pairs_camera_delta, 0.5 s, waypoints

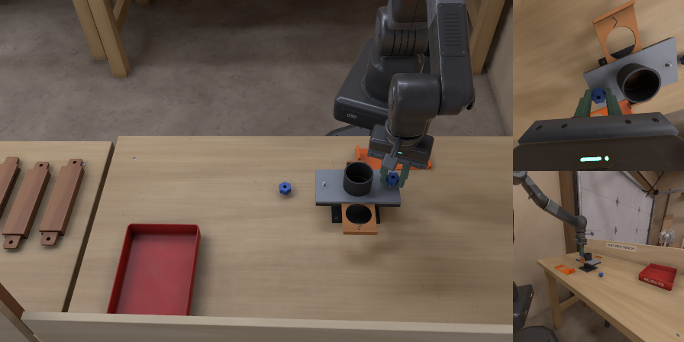R 274 14 1101, 5 63 78, -94 -24 26, 25. Base. Camera 972, -6 -63 -78

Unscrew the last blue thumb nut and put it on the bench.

position x=+10 y=-8 z=-9 rotation rx=+1.2 ry=+16.4 rz=+19.8 grip=-25 | base forward=+0 left=+0 turn_left=+0.0
